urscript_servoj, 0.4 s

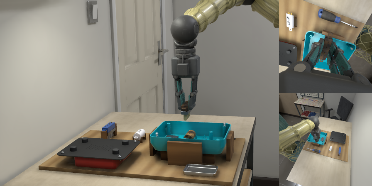R joints 129 31 64 115 -60 -74 -15, 613 -30 1009, -1 1 -100, -100 6 1, 20. Torso joints 527. Base. Camera 395 1362 1339, 25 -95 -20, -97 -25 -4
servoj([2.2570, 0.5472, 1.1115, 2.0076, -1.0517, -1.2893, -0.2638])
rq_move(209)
set_torso([0.527])
set_base([0.000, 0.000, 0.0000])

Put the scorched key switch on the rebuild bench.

servoj([2.2214, 0.6219, 1.0670, 1.8686, -1.0928, -1.3495, -0.4539])
rq_move(255)
set_base([0.000, 0.000, -0.0001])
